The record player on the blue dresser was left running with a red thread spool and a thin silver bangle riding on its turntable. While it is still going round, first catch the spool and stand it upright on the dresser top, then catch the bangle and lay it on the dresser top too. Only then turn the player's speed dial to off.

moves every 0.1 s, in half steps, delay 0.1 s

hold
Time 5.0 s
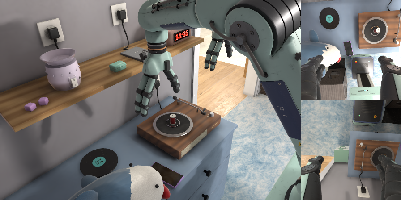C532 R580611521500600500431500428152t500408677i515590678m485590678e650527469 L506605431500600500569500572152t500592677i515409678m485409678e552523356

hold
hold
hold
hold
R500500500
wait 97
L503506508t500496500i500504500m500504500
L508516519502500502500t500493500i500507500m500507500
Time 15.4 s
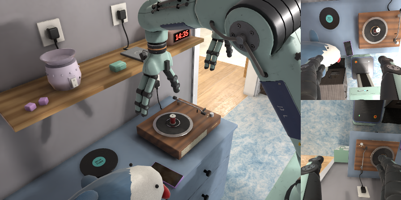C532 R580611521500600500431500428152t500408677i515590678m485590678e650527469 L506606431500600500569500572152t500592677i515409678m485409678e552523356

L516534534504500502500t500490500i500510500m500510500
L523548549504500504500t500490500i500510500m500510500
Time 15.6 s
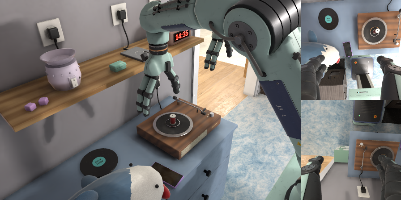C532 R580611521500600500431500428152t500408677i515590678m485590678e650527469 L507608434499600501569500572149t500587677i515415678m485415678e552524357

L528562561505500507500t500491500i500510500m500510500
L531568570507500507500t500492500i500510500m500510500
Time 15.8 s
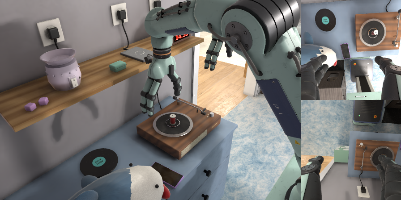C532 R580611521500600500431500428152t500408677i515590678m485590678e650527469 L510614440498600502569500572136t500580677i515422678m485422678e551525360

L532570572507500507500t500494500i500511500m500511500
L532570574507500507500t500494500i500511500m500511500
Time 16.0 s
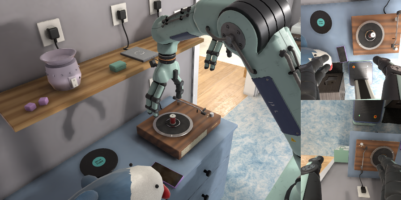C532 R580611521500600500431500428152t500408677i515590678m485590678e650527469 L513621447495600504569500572125t500575677i515428678m485428678e551526365

L532570574507500507500t500494500i500511500m500511500
L532570574507500507500t500493500i500511500m500511500
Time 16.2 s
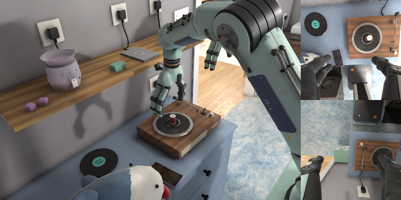C532 R580611521500600500431500428152t500408677i515590678m485590678e650527469 L516629455493600506569501572115t500572677i515435678m485435678e551529371

L530572574507500507500t500493500i500511500m500511500
L528572573508502505500t500492500i500511500m500511500
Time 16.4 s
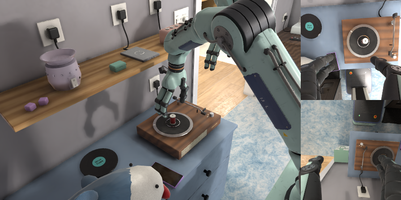C532 R580611521500600500431500428152t500408677i515590678m485590678e650527469 L519636463491599508569501572104t500568677i515441678m485441678e551531378

L518570572508500505500t500491500i500512499m500512499
L508566571508500505500t500491500i500512494m500512494
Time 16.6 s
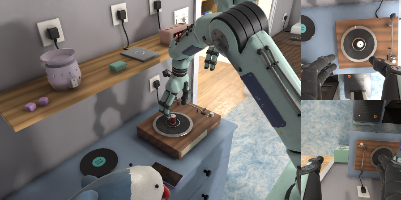C532 R580611521500600500431500428152t500408677i515590678m485590678e650527469 L522644471489599510569501572093t500563677i515447678m485447678e551535385

L499560564t500491500i500512489m500512489
L492552557t500491500i500511485m500511485
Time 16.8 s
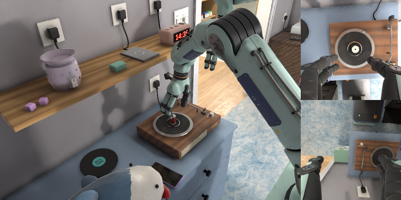C532 R580611521500600500431500428152t500408677i515590678m485590678e650527469 L523651478488599511569500572079t500558677i515456675m485456675e552540393

L489538541t500491498i500510487m500510487e488542535
L491524525t500490493i500503492m500503492
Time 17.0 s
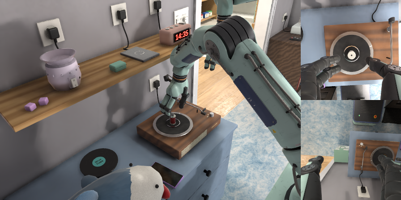C532 R580611521500600500431500428152t500408677i515590678m485590678e650527469 L522656484488599511569500572066t500552677i515464665m485464665e551546399

L493510511t500490489i500503497m500503497
Lt500490485
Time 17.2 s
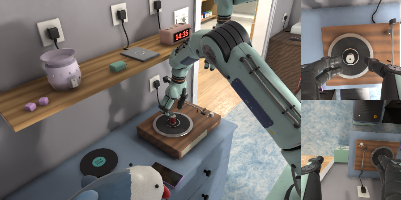C532 R580611521500600500431500428152t500408677i515590678m485590678e650527469 L521658486488599512569500572056t500545673i515467660m485467660e550549401

Lt500490488
Lt500495497i500502499m500502499
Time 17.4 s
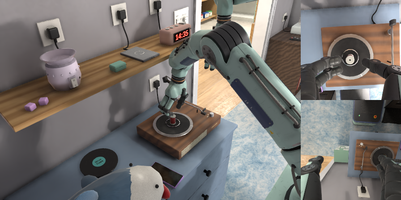C532 R580611521500600500431500428152t500408677i515590678m485590678e650527469 L521658486488598512569500572049t500538664i515468660m485468660e550550401

Lt500496503i500506498m500506498
Lt500502500i500501500m500501500
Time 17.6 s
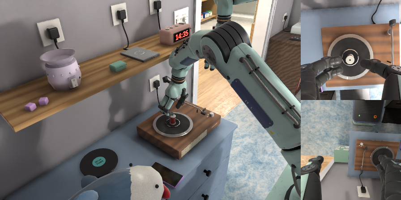C532 R580611521500600500431500428152t500408677i515590678m485590678e650527469 L521658486488598512569500572044t500535661i515468660m485468660e550550401

Lt500498497i500499501m500499501
L500502500t500499496i500501500m500501500
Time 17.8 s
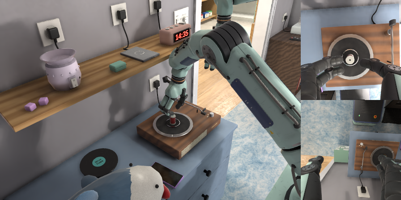C532 R580611521500600500431500428152t500408677i515590678m485590678e650527469 L521658486487598512569500572042t500535662i515471659m485471659e550550401

L498512500t500497497i500504499m500504499
L496526500498500498500t500500499i500501500m500501500
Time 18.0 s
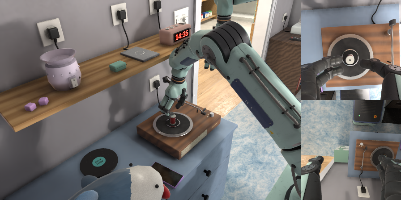C532 R580611521500600500431500428152t500408677i515590678m485590678e650527469 L521659486487598512569500572041t500534660i515470660m485470660e550550401

L496542500496500498500t500498500
L496552500496500498500t500498500
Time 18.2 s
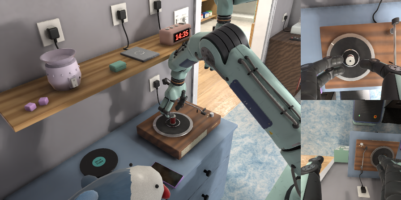C532 R580611521500600500431500428152t500408677i515590678m485590678e650527469 L520662486488599511569500572039t500533659i515472659m485472659e549551402

L498546500
L498534500t500498499i500501500m500501500
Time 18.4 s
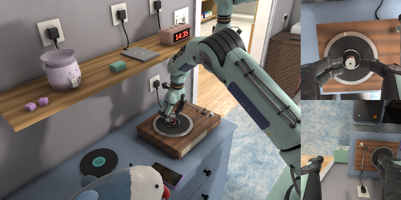C532 R580611521500600500431500428152t500408677i515590678m485590678e650527469 L520668486489599510569500572038t500532659i515471660m485471660e548554404

L500520500t500495500i500505500m500505500
L500512500t500495500
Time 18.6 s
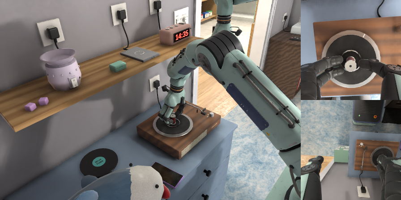C532 R580611521500600500431500428152t500408677i515590678m485590678e650527469 L520671486489599510569500572037t500531658i515471660m485471660e548556406

Li500505500m500505500
Lt500497500i500505500m500505500
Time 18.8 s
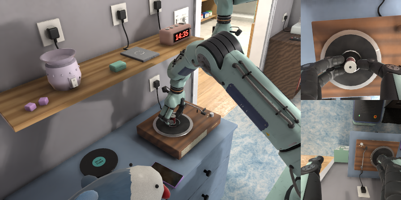C532 R580611521500600500431500428152t500408677i515590678m485590678e650527469 L520672487489599510569500572030t500527659i515475660m485475660e548557406

Li500505500m500505500
Lt500497500i500505500m500505500
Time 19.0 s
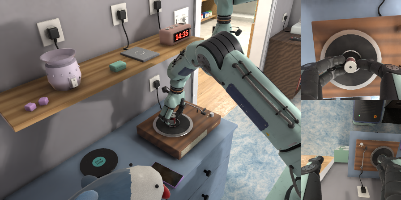C532 R580611521500600500431500428152t500408677i515590678m485590678e650527469 L520672486489599510569500572026t500526659i515478660m485478660e547557406

Lt500497500i500505500m500505500
Lt500496500i500505500m500505500
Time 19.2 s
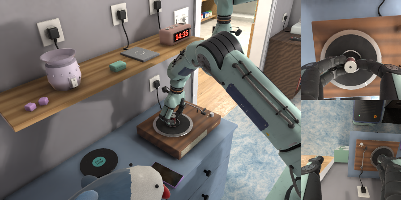C532 R580611521500600500431500428152t500408677i515590678m485590678e650527469 L520672486489599510569500572021t500524659i515480660m485480660e547557406

Lt500499500i500505500m500505500
Lt500499499i500500499m500500499
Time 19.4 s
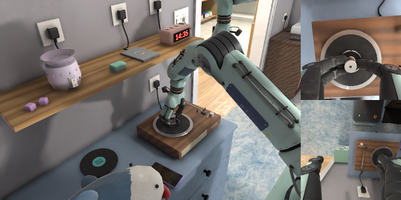C532 R580611521500600500431500428152t500408677i515590678m485590678e650527469 L520672486489599510569500572019t500523659i515482660m485482660e548557406

Lt500497498i500501499m500501499
Lt500495497i500502498m500502498
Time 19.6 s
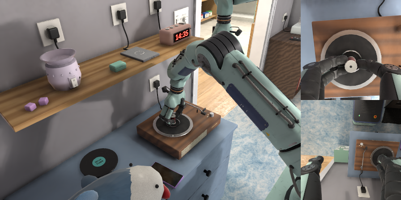C532 R580611521500600500431500428152t500408677i515590678m485590678e650527469 L520672486489599510569500572019t500524659i515483660m485482660e548557406

hold
Lt500495498i500505498m500505498
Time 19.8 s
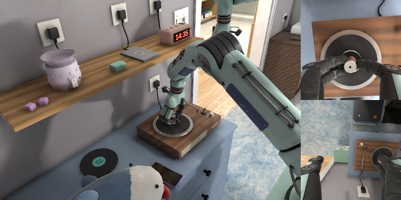C532 R580611521500600500431500428152t500408677i515590678m485590678e650527469 L520672486489599510569500572018t500522658i515482660m485482660e548557406

L498490498
L495478493t500497499i500504499
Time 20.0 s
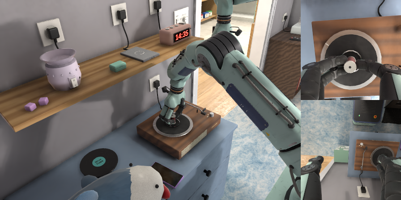C532 R580611521500600500431500428152t500408677i515590678m485590678e650527469 L520672486489599510569500572017t500522658i515483660m485482660e548557406

L482468480m500504498
L468468464
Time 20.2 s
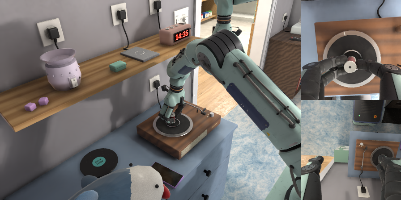C532 R580611521500600500431500428152t500408677i515590678m485590678e650527469 L519669485489599510569500572017t500522658i515483660m485483660e548556405

L448480444500502498500t500496499
L433500428498504498500e456486447
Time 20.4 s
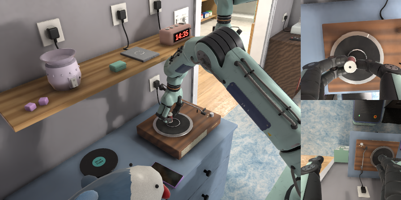C532 R580611521500600500431500428152t500408677i515590678m485590678e650527469 L515665481489599510570500572017t500522658i515483660m485483660e546553402

L424510419498504500500e450494444
L424512419498504500500e454496445
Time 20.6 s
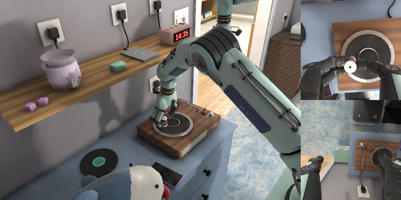C532 R580611521500600500431500428152t500408677i515590678m485590678e650527469 L507666473490599510571500571017t500522658i515483660m485483660e542551396

L424512419498506498500i500504498e458498445
L425512417e459500447
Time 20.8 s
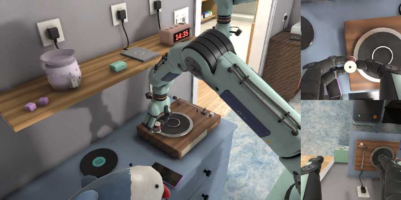C532 R580611521500600500431500428152t500408677i515590678m485590678e650527469 L499667464490599510572500570017t500522658i515483660m485483660e537551390

L423512417500504500500
L424512419500504500500
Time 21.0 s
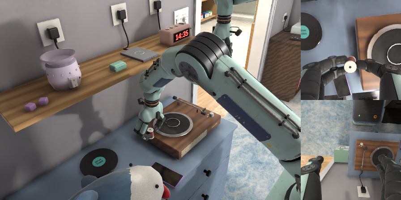C532 R580611521500600500431500428152t500408677i515590678m485590678e650526469 L491669455491599510573500568017t500522658i515483660m485483660e532551384

L424512419498504498500
L424514419498504498500
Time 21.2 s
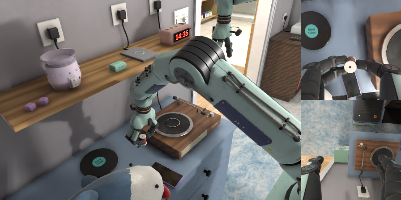C532 R580611521500600500431500428152t500408677i515590678m485590678e650526469 L483670447491599510574500567017t500522658i515483660m485483660e529551378

L424518419498504500500
L428522424
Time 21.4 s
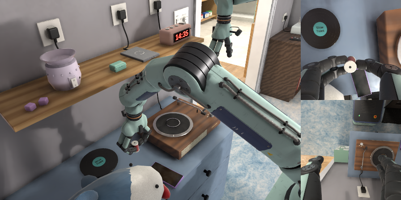C532 R580611521500600500431500428152t500408677i515590678m485590678e650526469 L475672438492599509575500566017t500522658i515483660m485483660e525552373

L441538435500502500500
L455556451e466540476
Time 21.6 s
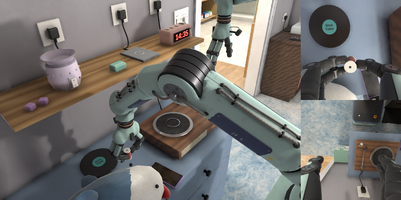C532 R580611521500600500431500428152t500408677i515590678m485590678e650526469 L467674430492599509576500565017t500522658i515483660m485483660e522554369

L467564466e469544487
L477560475
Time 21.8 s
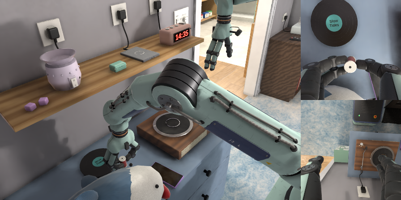C532 R580611521500600500431500428152t500408677i515590678m485590678e650527469 L463681425493599509576500565017t500522658i515483660m485483660e518558366

L487546487
L495530493
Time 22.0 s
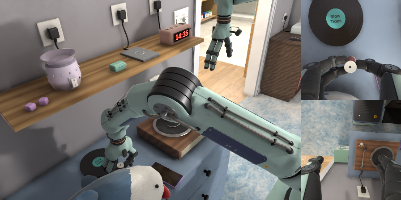C532 R580611521500600500431500428152t500408677i515590678m485590678e650527469 L461687423493599509576500565017t500522658i515483660m485483660e515563366

L500518500t500499499i500502499m500502499
L500508500t500501500i500499500m500499500
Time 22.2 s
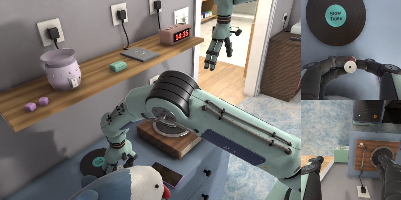C532 R580611521500600500431500428152t500408677i515590678m485590678e650527469 L461690423493599509576500565017t500522658i515483660m485483660e514565366

L500502500
Lt500501500i500499500m500498500
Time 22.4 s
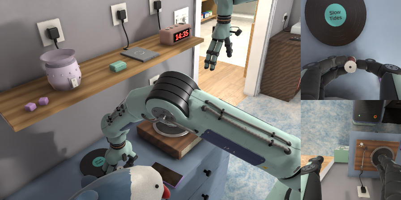C532 R580611521500600500431500428152t500408677i515590678m485590678e650527469 L461691423492599509576500565019t500523658i515482660m485482660e514566366

Lt500501500i500499500
Lt500503500i500497500m500497500
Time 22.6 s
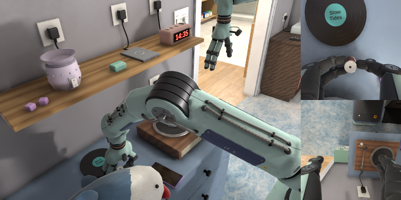C532 R580611521500600500431500428152t500408677i515590678m485590678e650527469 L461691423492599509576500565020t500524658i515481660m485482660e514566366

Lt500507501i500492500m500493500
L500500500t500509501i500489500m500490500
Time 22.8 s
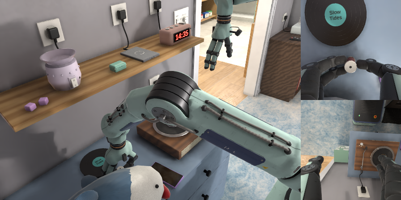C532 R580611521500600500431500428152t500408677i515590678m485590678e650527469 L461691423492599509576500565023t500525658i515480660m485480660e514566366

Lt500508501i500490500m500489500
Lt500504500
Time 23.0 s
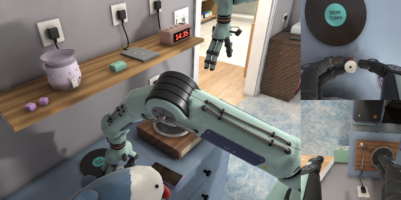C532 R580611521500600500431500428152t500408677i515590678m485590678e650527469 L461691423492599509576500565035t500531659i515473660m485474660e514566366

Lm500496500
Lt500500499
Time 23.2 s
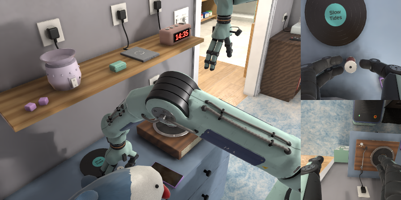C532 R580611521500600500431500428152t500408677i515590678m485590678e650527469 L461691423492599509576500565042t500534659i515469660m485469660e514566366

hold
hold
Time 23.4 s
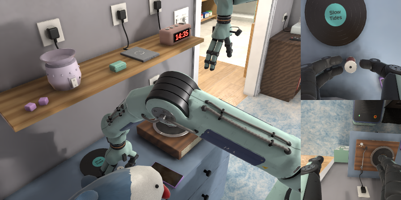C532 R580611521500600500431500428152t500408677i515590678m485590678e650527469 L461691423492599509576500565042t500534659i515469660m485468660e514566366

L500492500
L500480500
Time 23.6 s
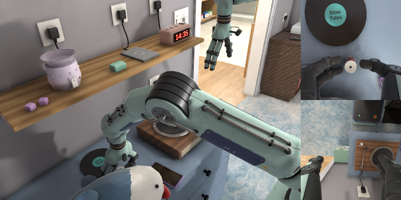C532 R580611521500600500431500428152t500408677i515590678m485590678e650527469 L461691423492599509576500565042t500534658i515469660m485468660e514566366

L500462500
L500444500
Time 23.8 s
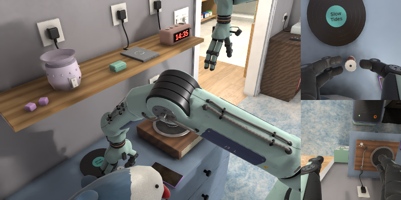C532 R580611521500600500431500428152t500408677i515590678m485590678e650527469 L461688423492599509576500565042t500534658i515469660m485468660e514565366

L504424502
L508410505500496500500t500498500i500501500m500501500
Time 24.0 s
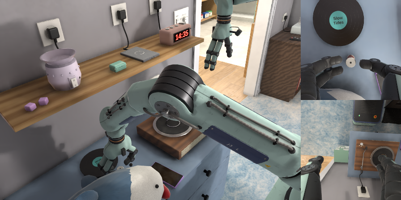C532 R580611521500600500431500428152t500408677i515590678m485590678e650527469 L461681423492599509576500565042t500533658i515469660m485468660e516561365

L522424519500486500500t500495500i500504500m500504500
L540452535500474498500t500491500i500508500m500508500
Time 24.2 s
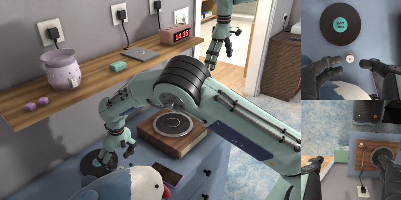C532 R580611521500600500431500428152t500408677i515590678m485590678e650527469 L462672424491599510574500567041t500533658i515469660m485469660e519556363

L551478546500466496500t500494500i500505500m500510500e525478529
L553490548500464496500t500497500i500505500m500505500e525484533
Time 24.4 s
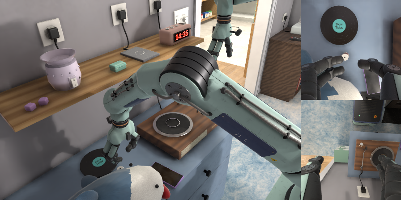C532 R580611521500600500431500428152t500408677i515590678m485590678e650527469 L467668428491599509567499575031t500527658i515474660m485473660e522552365

L555498548500464496500t500499500i500505500m500505500e526488539
L555498548500464498500t500499500m500502500e528490539
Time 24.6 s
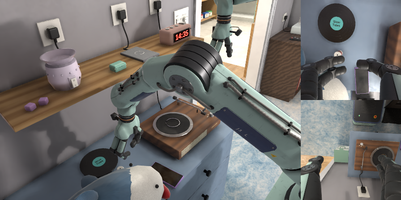C532 R580611521500600500431500428152t500408677i515590678m485590678e650527469 L472667433491599508556498583027t500526658i515476660m485477660e525550369

L553496548500464498500t500498500e528490539
L553496548500464496500t500501500i500501500e532490542
